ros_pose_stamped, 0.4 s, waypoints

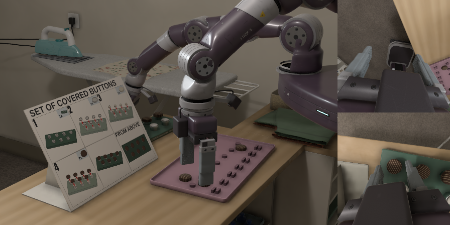R 485 -637 846, 24 -16 -96, -56 -83 0, 51. L 536 190 1039, 0 0 -100, 0 -100 0, 94. Base. Camera 910 1104 1503, -31 -89 -33, -95 33 0
right_pose: {position: {x: 0.4853, y: -0.6367, z: 0.8456}, orientation: {x: 0.946, y: -0.291, z: 0.139, w: 0.044}}
right_gripper: {position: 0.0513}
left_pose: {position: {x: 0.5356, y: 0.1901, z: 1.0394}, orientation: {x: -1.000, y: 0.000, z: 0.001, w: 0.001}}
left_gripper: {position: 0.0940}
base: {forward: 0.0000, left: 0.0000, turn_left: 0.000}

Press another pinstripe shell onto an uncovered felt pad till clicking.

right_pose: {position: {x: 0.3486, y: -0.5498, z: 0.8772}, orientation: {x: 0.938, y: -0.336, z: 0.076, w: 0.048}}
left_pose: {position: {x: 0.5352, y: 0.1904, z: 1.0395}, orientation: {x: -1.000, y: 0.000, z: 0.000, w: 0.000}}
base: {forward: -0.0001, left: 0.0000, turn_left: 0.000}
